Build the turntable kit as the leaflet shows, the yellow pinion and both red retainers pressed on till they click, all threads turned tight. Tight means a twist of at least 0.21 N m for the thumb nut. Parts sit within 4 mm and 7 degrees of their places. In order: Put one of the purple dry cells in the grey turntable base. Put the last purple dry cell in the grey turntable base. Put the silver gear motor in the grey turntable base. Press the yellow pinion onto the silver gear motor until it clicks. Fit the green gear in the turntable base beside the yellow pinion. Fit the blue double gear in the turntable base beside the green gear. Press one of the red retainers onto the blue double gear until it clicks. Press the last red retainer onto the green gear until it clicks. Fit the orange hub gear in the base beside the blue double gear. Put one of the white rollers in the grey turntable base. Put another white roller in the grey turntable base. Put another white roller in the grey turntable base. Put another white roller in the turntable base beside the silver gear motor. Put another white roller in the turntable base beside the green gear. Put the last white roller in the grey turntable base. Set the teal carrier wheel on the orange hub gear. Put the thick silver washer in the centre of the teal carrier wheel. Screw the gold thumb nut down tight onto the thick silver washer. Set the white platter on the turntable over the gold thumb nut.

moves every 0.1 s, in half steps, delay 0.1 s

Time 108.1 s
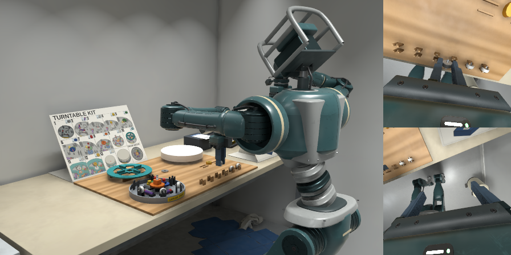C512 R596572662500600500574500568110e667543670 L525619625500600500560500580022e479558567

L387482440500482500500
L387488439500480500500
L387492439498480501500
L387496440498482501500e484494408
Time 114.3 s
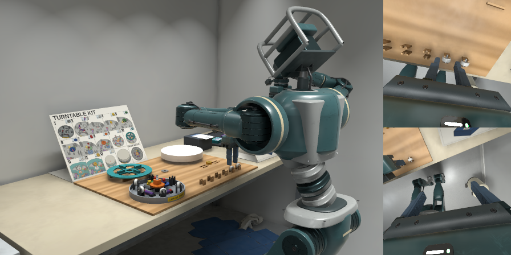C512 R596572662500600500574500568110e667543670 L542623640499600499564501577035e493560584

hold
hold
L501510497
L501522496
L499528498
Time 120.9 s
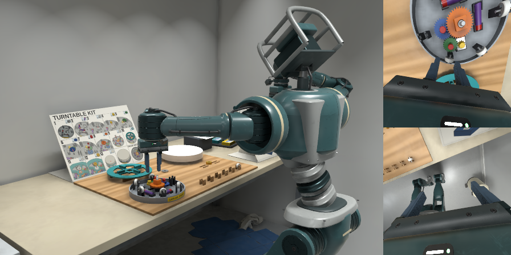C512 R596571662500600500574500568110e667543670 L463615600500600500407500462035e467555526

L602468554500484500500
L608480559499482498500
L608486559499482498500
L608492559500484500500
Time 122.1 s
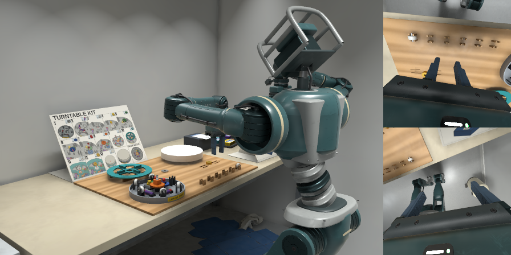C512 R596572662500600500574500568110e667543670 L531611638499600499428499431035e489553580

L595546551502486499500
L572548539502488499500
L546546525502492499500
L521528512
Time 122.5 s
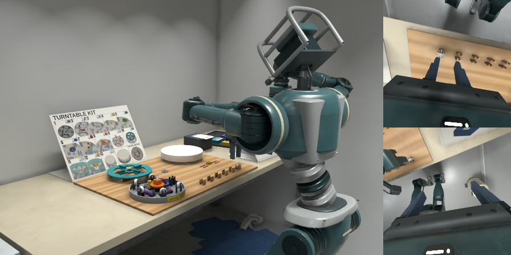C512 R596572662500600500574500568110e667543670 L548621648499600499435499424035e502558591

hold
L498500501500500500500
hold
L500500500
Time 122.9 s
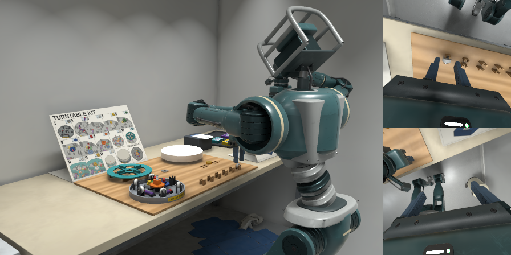C512 R596572662500600500573500568110e667543670 L550623649499600500435499424035e503559592

L500502500
L498510501
L499522503500498500500
L499528503
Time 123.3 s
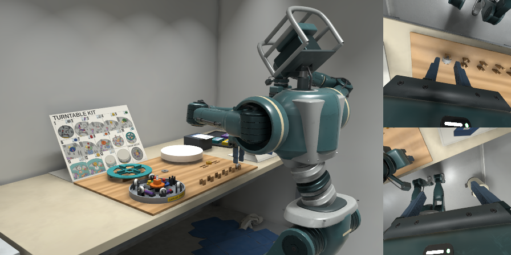C512 R596572662500600500574500568110e667543670 L550625650499600500436499424035e503560592

L500526500
L500518500
L500512500
hold
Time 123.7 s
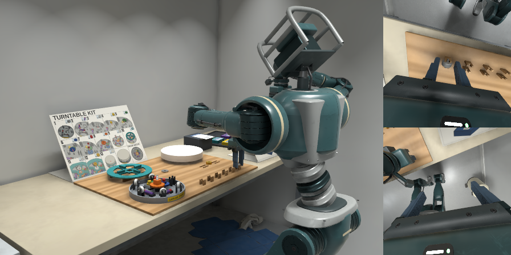C512 R596572662500600500574500568110e667543670 L550630650499600500436499423035e504563592

hold
L500500500500500500465
hold
hold
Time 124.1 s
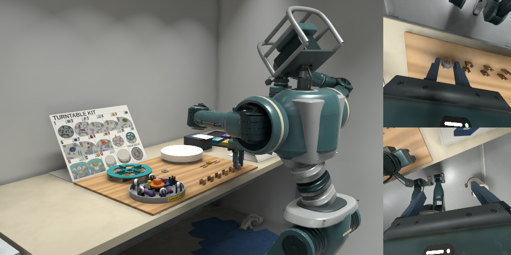C512 R596572662500600500574500568110e667543670 L550630650499600500436499423029e504563592

hold
hold
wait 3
L500476500
L497452497500502500500
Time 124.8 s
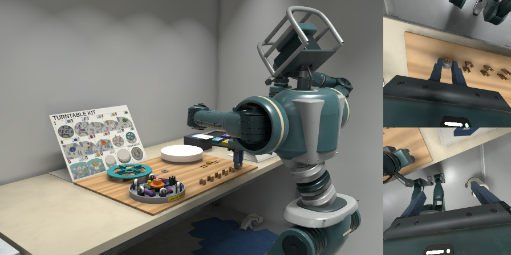C512 R596572662500600500574500568110e667543670 L550630650499600499436499423022e504562592

L483446487500512500500
L463454472500524500500
L434468453500538500500
L413480434500552500500
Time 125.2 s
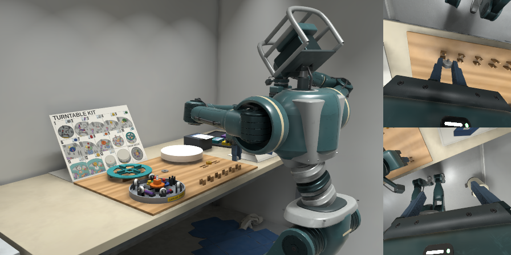C512 R596572662500600500574500568110e667543670 L546620647499600500429499429022e499557589

L404490427497560499500
L401494425498562501500
L401498425498562501500
L401498425498562501500
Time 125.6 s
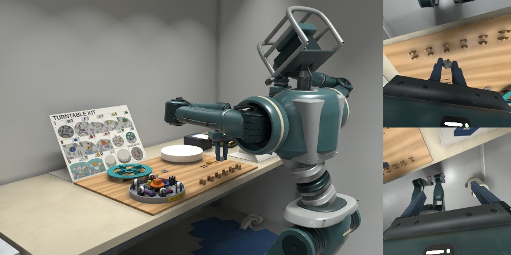C512 R596572662500600500573500568110e667543670 L524617629500600500405500469022e478555566

L401500425498562501500
L403500425500562500500
L403502425500562500500
L401504425500562500500e475498394
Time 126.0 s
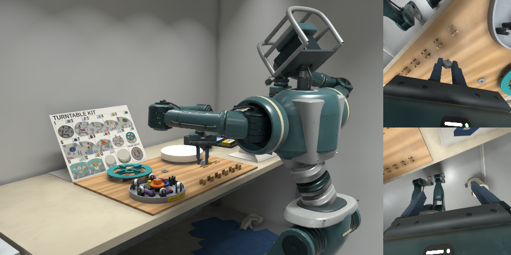C512 R596572662500600500574500568110e667543670 L503616613500600500401500515022e469555543

Re500500500 L402506427498560501500
L407508430498558501500e492502408
L424510441498548501500e499502427
L444506459501534502500e501498447
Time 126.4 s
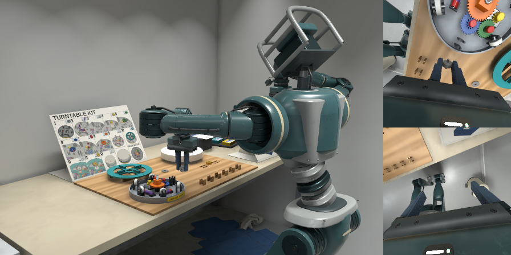C512 R596571662500600500574500568110e667542670 L483618597501600499416501555022e467555523

L472508478501518502500e502500474
Le501498489
hold
hold
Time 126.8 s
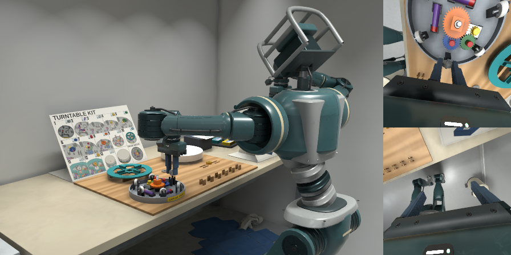C512 R596572662500600500573500568110e667543670 L478619593500600500423500564022e467556519

L500500500
hold
L500502500
L501506502
L501510502
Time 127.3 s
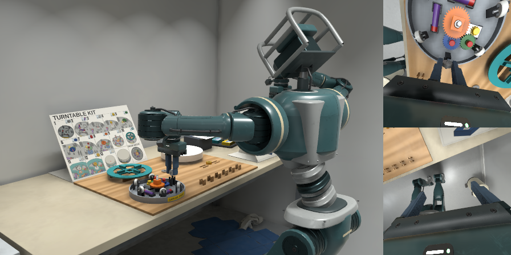C512 R596571662500600500573500568110e667543670 L478619593500600499423500564022e467556519

L501514502
L500510500
L500504500500502500500
hold
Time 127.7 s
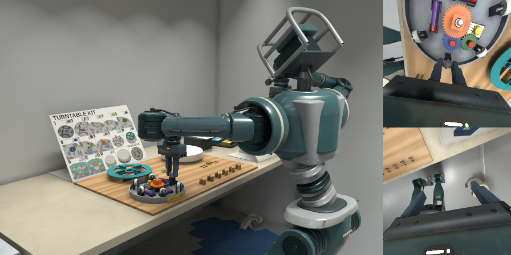C512 R596572662500600500573500568110e667543670 L478621593500600499423500564022e467557520

hold
L500510500
L500518500
L500518500
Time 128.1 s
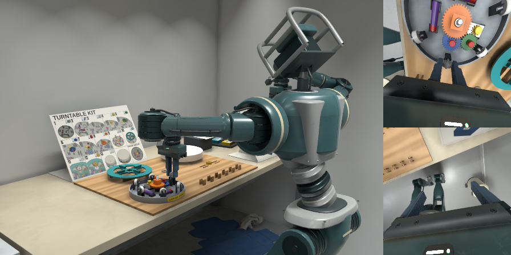C512 R596572662500600500574500568110e667543670 L478623593500600499424500564022e467557520

L500510500
L500504500
L500502500500500500510
L500500500500500500507
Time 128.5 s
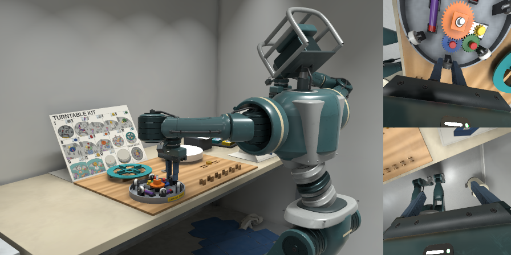C512 R596572662500600500574500568110e667543670 L478625593500600499423500564022e467558520

hold
hold
L500496500
L498476501500498500500
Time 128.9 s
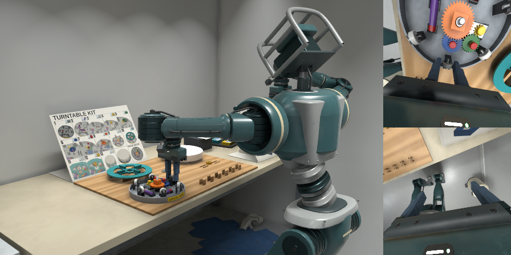C512 R596572662500600500574500568110e667543670 L478625593500600499424500564029e467558520

L496452501500492500491
L483430512500470500500
L465418522500446500500
L447428537500430500500
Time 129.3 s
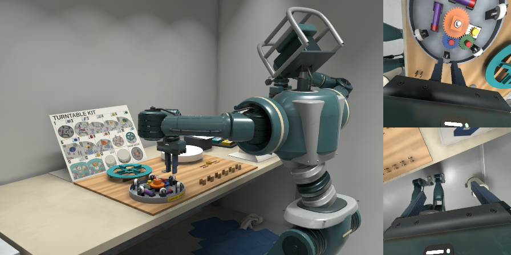C512 R596571662500600500574500568110e667543670 L477616594500600500417500556020e467555520

L432448548500422500500
L421472554500420500500e502480556
L417490555500422500500
L417510555500422500500
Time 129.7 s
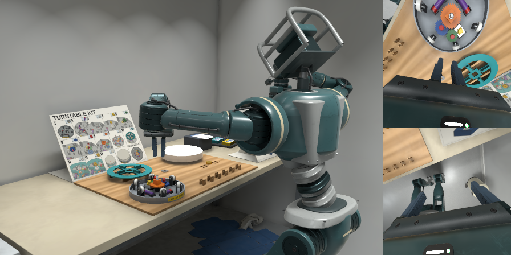C512 R596571662500600500574500568110e667543670 L460603605500600499400500497020e468549532

L421532554500422500500
L426556550499422503500
L436572542499426503500
L455574530501440502500
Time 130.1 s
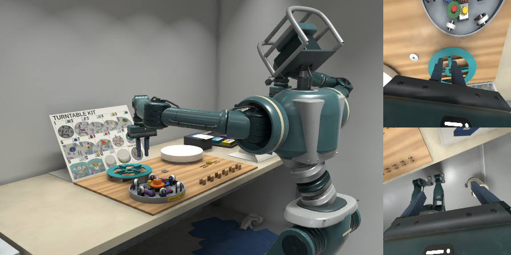C512 R596572662500600500574500568110e667543670 L446609614501600499414500448020e469552544

L474564517501458502500
L489538506501478502500
L496514501
hold
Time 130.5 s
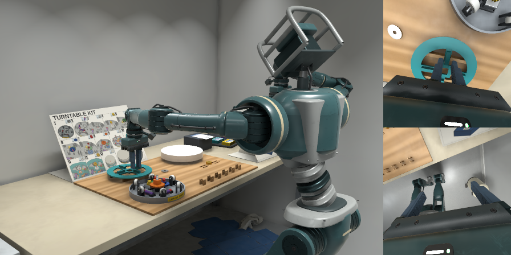C512 R596572662500600500574500568110e667543670 L439622618501600499436500423020e471559552

L500502500
hold
hold
hold
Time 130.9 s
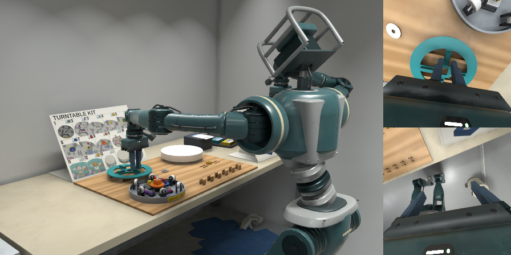C512 R596572662500600500574500568110e667543670 L439622618501600499436500423020e471559552

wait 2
L503512501
L503522501
L502520499
L500512500
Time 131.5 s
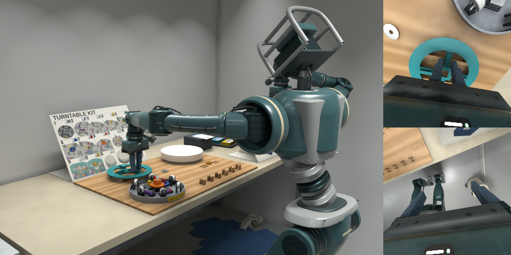C512 R596572662500600500574500568110e667543670 L439625619501600499436500423020e471560552

L500506500
hold
hold
L500500500500500500480
hold
